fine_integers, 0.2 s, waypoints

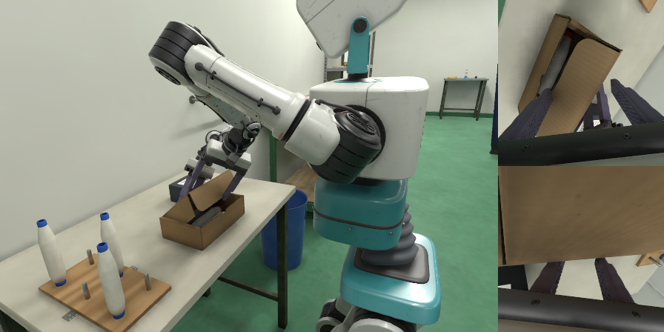R 621 3 51, 23 50 -83, -13 86 49, 51. L 477 41 152, 57 0 -82, 67 57 46, 103. Base. Camera -34 701 515, 46 -83 -33, -88 -47 -4
62066,334,5128,-958,27830,7543,5050,47734,4133,15232,11912,22926,3711,10260,0,0,0

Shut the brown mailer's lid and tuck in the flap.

61827,454,4832,-1023,27879,7518,5051,48338,4132,14176,12652,24338,2811,10250,-2,-2,-3
